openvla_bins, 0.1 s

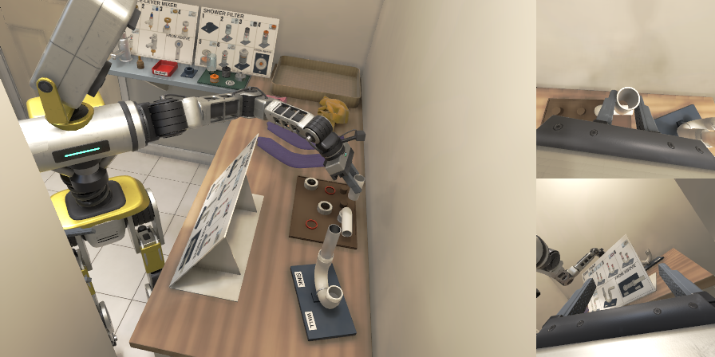R -446 189 909, 99 -14 -9, 10 92 -39, 110. L 260 18 1071, 60 72 35, -32 61 -72, 31. Base. Camera 923, 10 -74 -67

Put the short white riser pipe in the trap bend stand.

128 128 128 128 128 128 255 124 134 110 127 131 130 48 128 128 128
